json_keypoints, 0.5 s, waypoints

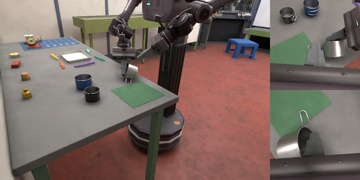R 510 235 40, 35 49 -80, 82 -58 0, 0. L 482 327 138, 62 -45 -64, -59 -81 0, 0. Camera 925 869 364, -53 -69 -48, -80 60 3
{"right": {"points": [468.4, 176.5, 136.5, 502.2, 240.8, 40.5, 518.5, 229.3, 40.5]}, "left": {"points": [407.6, 381.0, 214.7, 476.2, 318.7, 137.9, 488.0, 334.8, 137.9]}}

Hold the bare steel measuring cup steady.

{"right": {"points": [463.6, 180.0, 142.4, 497.4, 243.8, 46.1, 513.8, 232.0, 46.1]}, "left": {"points": [407.1, 381.0, 214.7, 476.0, 319.1, 137.8, 487.7, 335.4, 137.7]}}
